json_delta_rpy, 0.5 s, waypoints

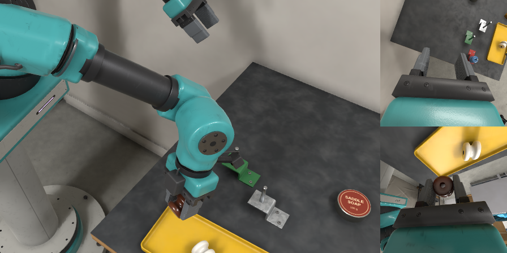R 687 -101 116, -11 -25 -96, 86 -50 3, 39. L 588 270 273, 71 1 -71, 1 -100 0, 56. Camera 844 -470 773, -25 63 -73, 92 38 2

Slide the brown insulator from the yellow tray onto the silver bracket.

{"right": {"position": {"x": 27.5, "y": 25.6, "z": 47.3}, "rotation": {"roll": 18.8, "pitch": -11.1, "yaw": -4.6}, "grip": 0.00}, "left": {"position": {"x": 0.0, "y": -0.1, "z": 0.1}}}
